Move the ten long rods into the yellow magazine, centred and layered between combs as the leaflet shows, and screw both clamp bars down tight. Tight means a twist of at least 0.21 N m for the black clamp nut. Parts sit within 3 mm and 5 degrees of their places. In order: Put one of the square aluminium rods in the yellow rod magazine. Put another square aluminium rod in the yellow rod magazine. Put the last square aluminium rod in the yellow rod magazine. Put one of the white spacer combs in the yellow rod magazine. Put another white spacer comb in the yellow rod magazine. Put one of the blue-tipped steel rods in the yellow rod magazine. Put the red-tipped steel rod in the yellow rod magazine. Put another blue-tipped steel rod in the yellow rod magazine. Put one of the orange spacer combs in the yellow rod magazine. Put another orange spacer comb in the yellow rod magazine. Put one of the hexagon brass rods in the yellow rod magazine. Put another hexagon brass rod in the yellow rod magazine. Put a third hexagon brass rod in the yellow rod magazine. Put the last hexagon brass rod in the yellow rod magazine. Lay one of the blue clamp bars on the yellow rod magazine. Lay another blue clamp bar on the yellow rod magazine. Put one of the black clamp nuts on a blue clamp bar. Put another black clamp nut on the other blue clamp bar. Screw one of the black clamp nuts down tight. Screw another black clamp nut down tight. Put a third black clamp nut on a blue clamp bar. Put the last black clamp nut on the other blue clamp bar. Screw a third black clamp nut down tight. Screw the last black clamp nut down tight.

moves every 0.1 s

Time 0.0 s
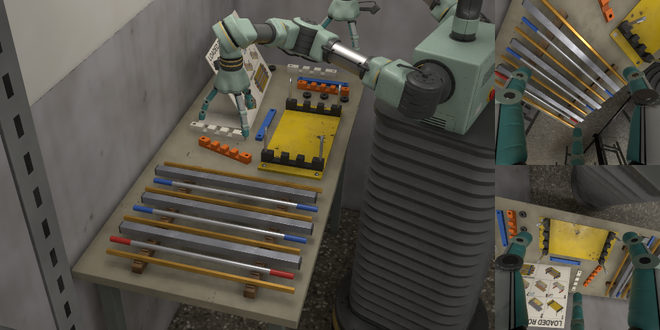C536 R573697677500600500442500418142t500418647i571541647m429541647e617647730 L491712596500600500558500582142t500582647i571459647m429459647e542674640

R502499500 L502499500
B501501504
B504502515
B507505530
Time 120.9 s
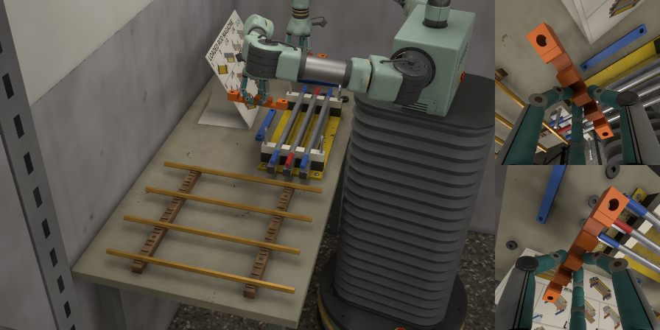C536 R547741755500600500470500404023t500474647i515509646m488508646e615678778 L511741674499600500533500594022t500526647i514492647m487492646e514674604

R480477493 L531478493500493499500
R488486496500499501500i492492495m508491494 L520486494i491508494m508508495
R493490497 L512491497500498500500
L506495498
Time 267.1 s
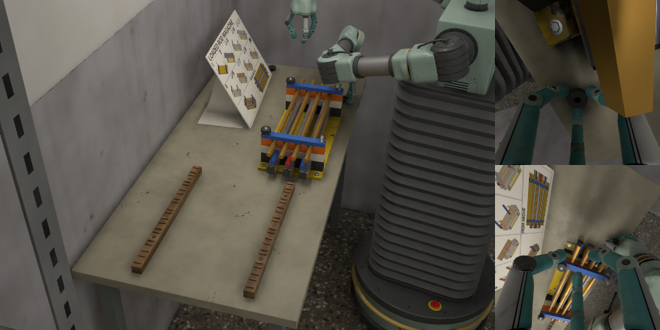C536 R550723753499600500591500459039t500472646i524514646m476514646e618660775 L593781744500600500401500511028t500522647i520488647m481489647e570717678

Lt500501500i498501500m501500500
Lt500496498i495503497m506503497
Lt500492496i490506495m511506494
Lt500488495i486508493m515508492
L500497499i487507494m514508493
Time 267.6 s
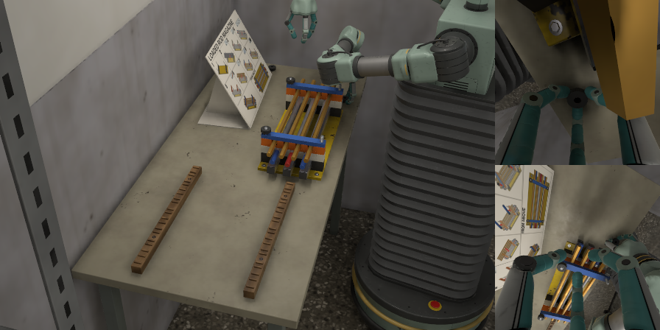C536 R550723753499600500591500459039t500472646i524514646m476514646e618660775 L592782744500600500401500511026t500521646i519489646m483490646e570717678

L500487499
L501473499t500490496
L501456499500497500500
L501443498500494500500
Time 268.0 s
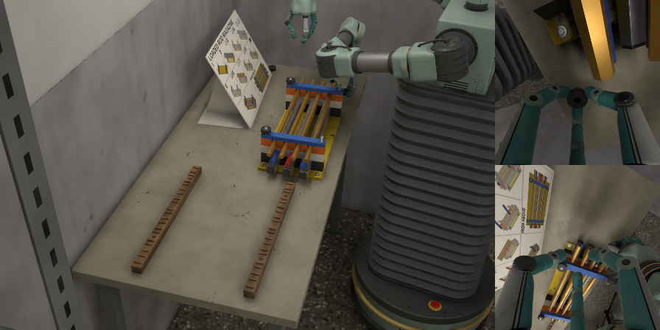C536 R550723753499600500591500459039t500472646i524514646m476514646e618660775 L592771744500600500400500509026t500521646i519489646m483490646e568712678

L499434493500489500500
L497431484500485499500
L493439468500481499500
L489450452500480500500
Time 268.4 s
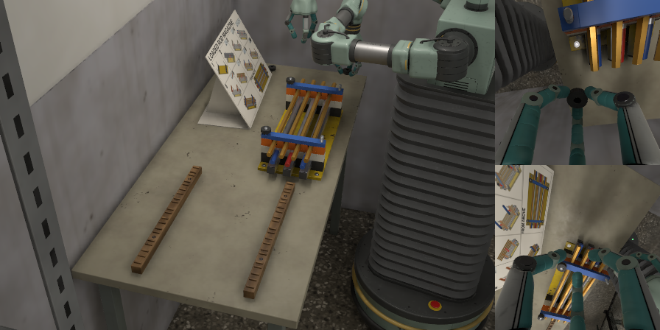C536 R550723753499600500591500459039t500472646i524514646m476514646e618660775 L591750739500600500400500493026t500521646i519489646m483490646e563698675

L485465439499481500500e475488450
L483476432499483500500e476498441
L483483429499483499500e479501436
L483485428499483500500
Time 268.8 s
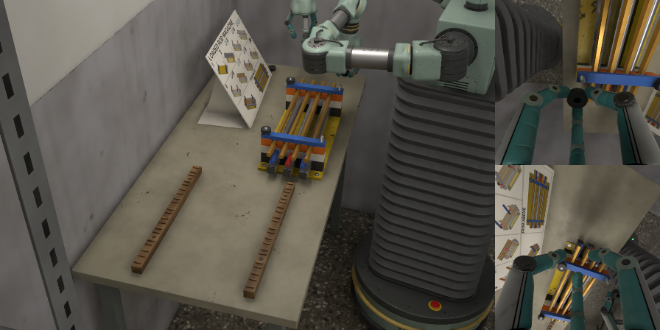C536 R550723753499600500591500459039t500472646i524514646m476514646e618660775 L584739712500600500406500467026t500521646i519489646m483490646e554695655

L483485428499483500500
L484485428499484500500
L484485429500484499500
L484485429499484499500
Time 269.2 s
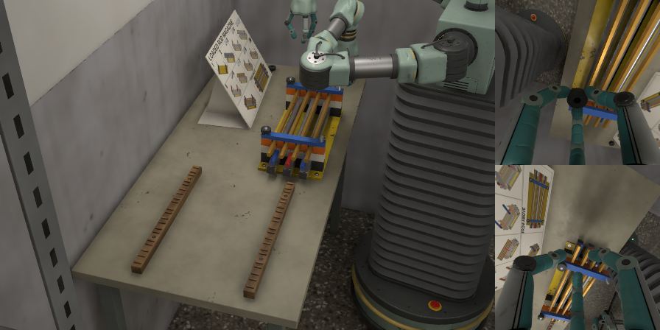C536 R550723752499600500591500459039t500472646i524514646m476514646e618660775 L577734686500600501414500448026t500521646i519489646m483490646e550693628

L483485430499484500500
L483485430499483500500
L483484430499483500500i487508494m512509494
L484484431499484500500
